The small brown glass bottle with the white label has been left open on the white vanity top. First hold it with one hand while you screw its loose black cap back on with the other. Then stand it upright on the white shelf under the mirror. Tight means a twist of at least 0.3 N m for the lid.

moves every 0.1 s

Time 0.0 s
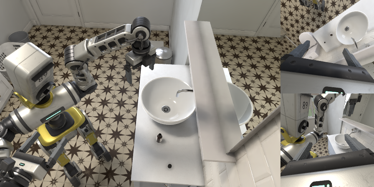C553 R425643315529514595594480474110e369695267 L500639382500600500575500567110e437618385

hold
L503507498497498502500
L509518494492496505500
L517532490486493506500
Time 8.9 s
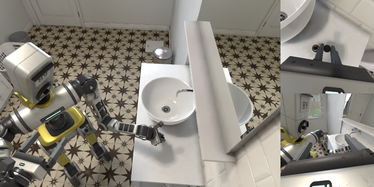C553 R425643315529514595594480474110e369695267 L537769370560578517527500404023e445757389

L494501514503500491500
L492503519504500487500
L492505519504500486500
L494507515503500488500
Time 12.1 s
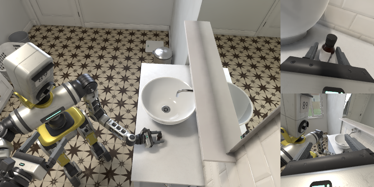C553 R425643315529514595594480474110e369695267 L537788381594524523524500403058e427762409

L501504499502501490500
hold
hold
L500500501
hold
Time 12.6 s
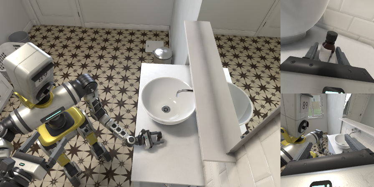C553 R425643315529514595594480474110e369695267 L538789381596518523523500403058e429762410

L500500500500500500460
L500500500500500500460
L500500500500500500460
L500500500500500500490
L500500500500500500490
L500500500500500500490
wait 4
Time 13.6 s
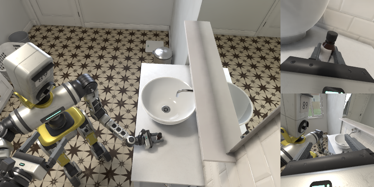C553 R425643315529514595594480474110e369695267 L538789381596517523523500403038e429762410

R504510503496496498500 L497492497500503500500
R509522506492492496500 L493484493500507500500
R515534509487489494500 L485480486500511500500
R519542510484486492500 L477479479500514499500
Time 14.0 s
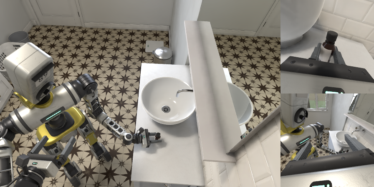C553 R429654318519526595595470489110e374696269 L533782376598518511511500401038e424762414

R521546511482484491500 L470481474500516499500
R521548511482483491500 L467485471500517500500
R521548511481483490500e517492509 L465487470500518500500e484495521
R522548510481484490500e510483504 L465488469500518499500e487494522
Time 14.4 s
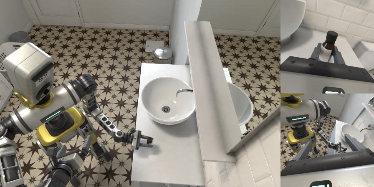C553 R439674323501549587588459523110e384696274 L518776364597518486486500401038e415761421

R522548509481484490500e508478504 L464490470500518499500e489494520
R522548508481484491500e511480506 L464491470500518500500e491494518
R522548508482484491500e514482510 L463492470500518500500e494495517
R522548508482484490460e518486513 L463492469500518500500
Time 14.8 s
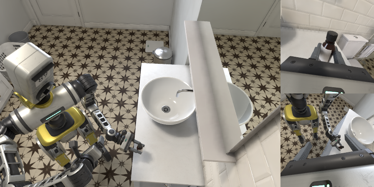C553 R448695326489571570573458554107e389688277 L503772351590518461460500408038e410758429

R522548507481484490460e520495516 L462492469500517500500
R523548506481484490460e520499518 L462492470500517500500
R522548506481483490472 L462493470500518500500
R522548506481483490500 L463493470500518500500
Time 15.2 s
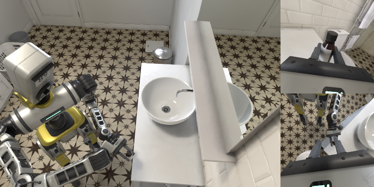C553 R458716329487589544550468580042e397686285 L486769338577518439438500422038e411757435

R521548506482484490500 L464493472500517500500
R520549504482484490500 L467493475500515500500
R518549503482484490500 L474495481500512500500
R516548503482484491500 L482497487500509500500
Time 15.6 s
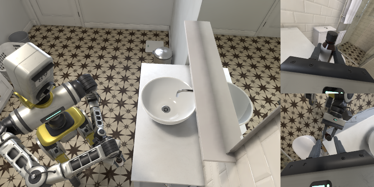C553 R466737331493598516525486596042e404690292 L474767328564518425424500435038e416756438

R512543501484486492500 L491498493
R507536499487489493500
R503528499493494495500
R501521500 L500500500
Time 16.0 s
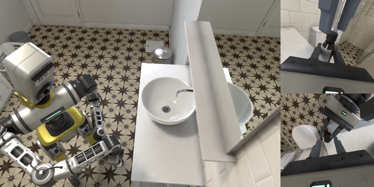C553 R469752331500600500511500599042e406694296 L472766327562518423422500437038e418757438

R500514500
R500510500500500500500
R500505500
hold
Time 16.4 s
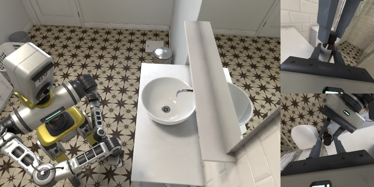C553 R469755331500600500511500599042e406696296 L472766327562518423422500437038e418757438

hold
R500500500500500500460
R500500500500500500460
R500500500500500500460
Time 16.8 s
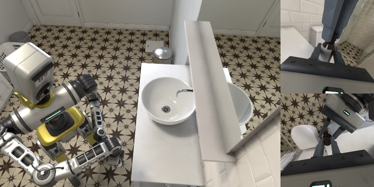C553 R469755331500600500511500599023e406696296 L472766327562518423422500437038e418757438

L500499500499500500500
hold
hold
R500500500500523500500
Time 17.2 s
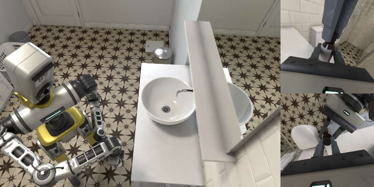C553 R469755331500600500514500599022e406696296 L472766327562518423422500437038e418757438

R500500500500546500500
R500500500500556500500
R500501500500557500500
R500501500500557500500
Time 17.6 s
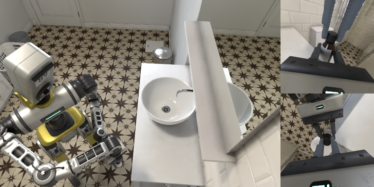C553 R469755331500600500582500557022e406697296 L472766327562517423422500437038e417757438

R500500500500556500500 L500500500
R500500500500556500500
R500500500500557499500
R500500500500557499500
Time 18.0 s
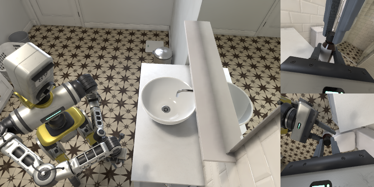C553 R469755331500600500597500477022e406698296 L472766327562517423422500437038e417757438

R500500500500556500500e498508500
R500501500500556500500
R500500500500557500500
R500500500499557500500
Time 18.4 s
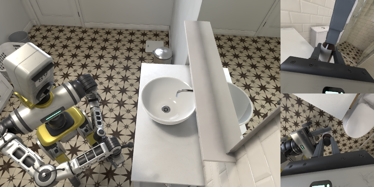C553 R469756331499600501549501413022e405700297 L472766327562517423422500437038e417757438

R500500500499557500500
R500500500499556500500
R500500500500556500500
R500500500500557500500
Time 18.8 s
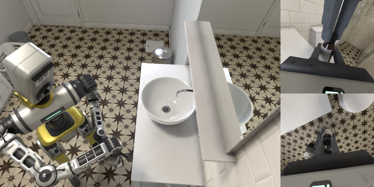C553 R469756331500600501468501405022e405702297 L472766327562517423422500437038e417757438

R500500500499557500500 L500500500501500500500
R500500500499557500500
R499500500499556500500
R499500500500556500500e500510503
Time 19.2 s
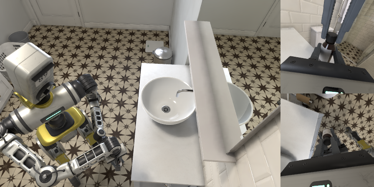C553 R469756331500600500408501460022e405704297 L472766327562517423422500437038e417757438

R500500500500557501500
R500501500500557501500
R500500500499553500500
R499500501500535501500
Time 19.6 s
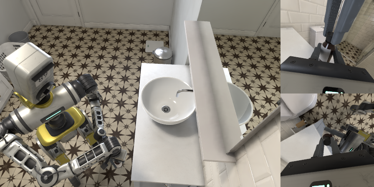C553 R469756331501600500406501534023e405708298 L472766327560518422421500439038e419756439

hold
hold
hold
R499499500500502500519
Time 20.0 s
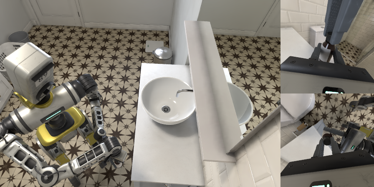C553 R469756331500600500408500538025e405708299 L472766327560518422421500439037e419756439

hold
hold
hold
hold
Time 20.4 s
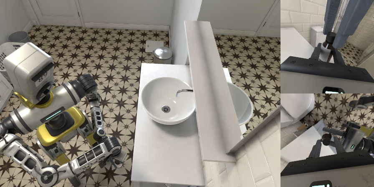C553 R469756331500600500408500540041e404708298 L472766327562518423422500437037e418757438

hold
R499487497
R498475493500500499500 L501498500
R496471487498500493500 L508490501500498500500
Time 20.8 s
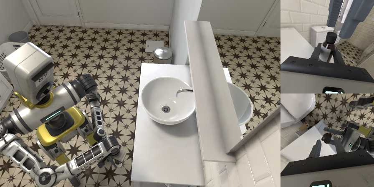C553 R468749329502600500408502540041e404705297 L473766327562518424422500437037e418757438

R494476480496500488500 L516480502500496500500
R493482474495500484500 L524469502500493500500
R492487471495500483540 L530462503500491500500
R491492469495500483540 L533458503500491500500
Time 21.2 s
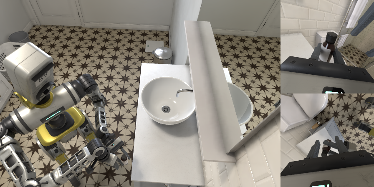C553 R465742318526596492412527539065e394704284 L484752328570518431429500429037e426758435

R491496469495500483540 L534456504500491500500
R491498470495500484530 L534456504500490500500
R491499472495500485500 L534456504500490499500
R493500477496500488500 L534456504499490499500
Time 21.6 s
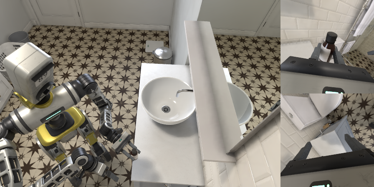C553 R461741305547587486421549536110e379707274 L498733330579518441440501420037e438760424

R495501484498500492500 L535457504499490500500
R498501492499500496500 L535458504500490500500
L535458504500490500500
L536458504500490500500
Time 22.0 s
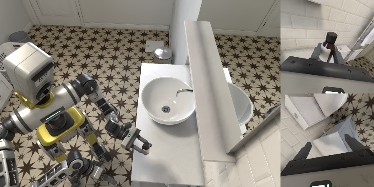C553 R460741302552584485424554536110e373709271 L514715332587518453453500412037e451758408

L537459504500490500500
L538460504500491500500
L538461504500491500500e533475470
L539462505500490499500e532472474
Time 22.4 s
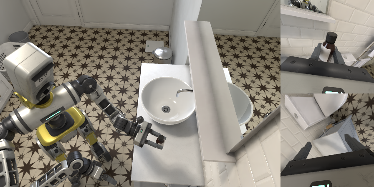C553 R460741302552584485424554536110e373709271 L530698333592518466465500406037e465749392

L540463505500490499500e529470476
L542464505500490500500e526469478
L543466505499490500500e523468479
L545468504499491499500e515469475
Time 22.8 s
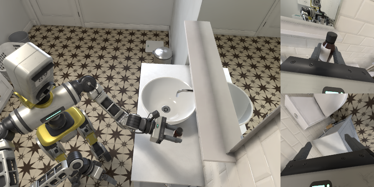C553 R460741302552584485424554536110e373709271 L548683336596518480480500402037e476736382

L546471503500491499500e513468476
L547475503500491499500e516466484
L548478504500490499500e518464490
L549485504500491499500
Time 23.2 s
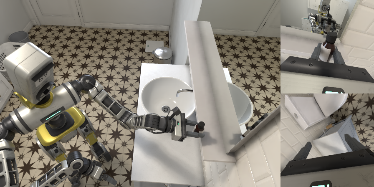C553 R460741302552584485424554536110e373709271 L569673337598518494494500400037e483721374

L546492503500492499500
L534502502500494500500
L520509502500495500500
L509508501
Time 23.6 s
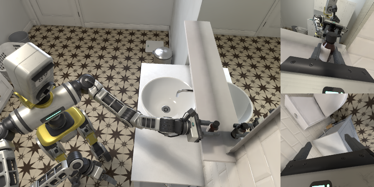C553 R460741302552584485424554536110e373709271 L582674338598518503503500400037e487711373

hold
L500501500
hold
hold
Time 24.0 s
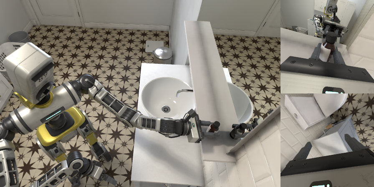C553 R460741302552584485424554536110e373709271 L582675338598518503503500400037e487712373

L500502499
L500504499
L500505500
L500505500
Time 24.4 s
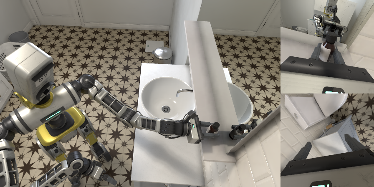C553 R460741302552584485424554536110e373709271 L582676338598518503503500400037e486713373

L500505500
L500507500
L500500500
hold
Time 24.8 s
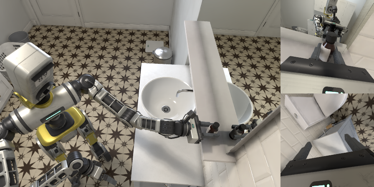C553 R460741302552584485424554536110e373709271 L582676338598518503503500400037e486713373

L500500500500500500500
hold
hold
hold
